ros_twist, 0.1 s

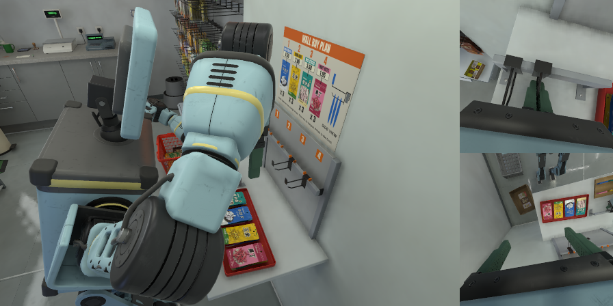R 352 -242 1372, 0 1 -100, 0 100 1, 110. L 486 343 842, 55 2 -84, 1 -100 -2, 3. Base. Camera 207 -622 1674, 24 77 -59, 96 -29 0

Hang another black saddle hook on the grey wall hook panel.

right_twist: {linear: {x: 0.000, y: 0.000, z: 0.000}, angular: {x: 0.00, y: 0.00, z: 0.00}}
right_gripper: {position: 0.110}
left_twist: {linear: {x: 0.010, y: -0.033, z: 0.122}, angular: {x: 0.00, y: 0.00, z: 0.00}}
left_gripper: {position: 0.000}
cmd_vel: {linear: {x: 0.000, y: 0.000}, angular: {z: 0.00}}
